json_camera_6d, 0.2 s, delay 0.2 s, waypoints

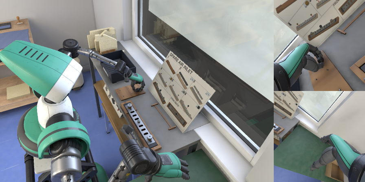R 84 263 679, 0 75 66, 92 -26 29, 96, tips 15 -12 123, 21 106 124, 4 106 125, -13 107 122, -28 104 102. L 5 -9 1440, 0 74 67, -97 17 -18, 19, tips 15 -30 124, 24 -64 125, 6 -65 125, -10 -40 61, -21 -40 55. Base. Camera 981, 0 -75 -67
{"right": {"position": [0.084, 0.263, 0.679], "rotation": [-0.388, -0.613, 0.688, 0.922, -0.257, 0.290], "gripper": 0.096, "thumb": [0.015, -0.012, 0.123], "index": [0.021, 0.106, 0.124], "middle": [0.004, 0.106, 0.125], "ring": [-0.013, 0.107, 0.122], "little": [-0.028, 0.104, 0.102]}, "left": {"position": [0.005, -0.009, 1.440], "rotation": [0.245, 0.648, -0.721, -0.970, 0.167, -0.179], "gripper": 0.019, "thumb": [0.015, -0.030, 0.124], "index": [0.024, -0.064, 0.125], "middle": [0.006, -0.065, 0.125], "ring": [-0.010, -0.040, 0.061], "little": [-0.021, -0.040, 0.055]}, "base": [0.000, 0.000, 0.000]}

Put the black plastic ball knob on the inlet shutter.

{"right": {"position": [0.084, 0.263, 0.679], "rotation": [-0.387, -0.613, 0.688, 0.922, -0.257, 0.290], "gripper": 0.096, "thumb": [0.015, -0.012, 0.123], "index": [0.021, 0.106, 0.124], "middle": [0.004, 0.106, 0.125], "ring": [-0.013, 0.107, 0.122], "little": [-0.028, 0.104, 0.102]}, "left": {"position": [0.005, -0.041, 1.397], "rotation": [0.326, 0.633, -0.703, -0.945, 0.222, -0.239], "gripper": 0.005, "thumb": [0.016, -0.043, 0.121], "index": [0.023, -0.057, 0.123], "middle": [0.006, -0.058, 0.123], "ring": [-0.010, -0.041, 0.057], "little": [-0.021, -0.040, 0.052]}, "base": [0.001, 0.001, 0.001]}
